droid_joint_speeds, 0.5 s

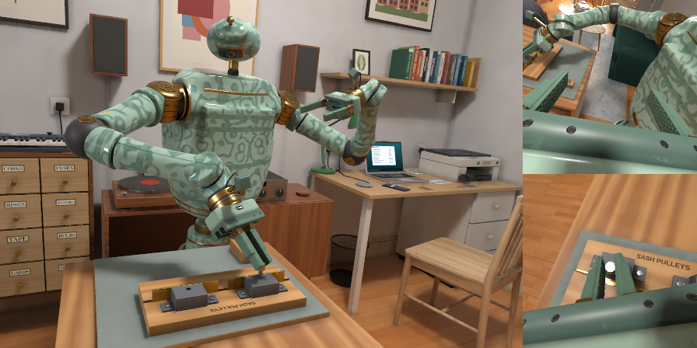R joints 72 59 -78 102 -152 51 33, 625 -289 91, 72 16 -67, 21 -98 -1, 14. L joints 59 36 -20 118 -89 99 -54, 378 90 359, -24 -91 -33, -97 21 10, 110. Torso joints 296. Camera 1118 -725 403, -74 63 -21, 63 77 8

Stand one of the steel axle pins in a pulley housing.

[-0.05, -0.03, 0.00, -0.05, -0.03, -0.05, 0.03, 0.93, 0.00, 0.00, 0.00, -0.01, 0.00, 0.00, 0.00, 0.00, 0.000]
